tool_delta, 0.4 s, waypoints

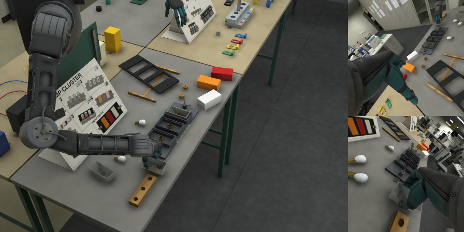R -100 1229 1091, 0 100 0, 40 0 92, 43, tips 15 16 124, 24 74 125, 6 73 126, -10 41 61. L -8 983 1804, 0 100 0, -57 0 82, 96, tips 15 12 123, 21 -106 124, 4 -106 125, -13 -107 122. Base. Camera 1280, 0 67 74, 100 0 0

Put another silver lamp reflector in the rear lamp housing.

R506543438500500501485t501521496i499490498m500488497r500501495 L500500500 B500500500
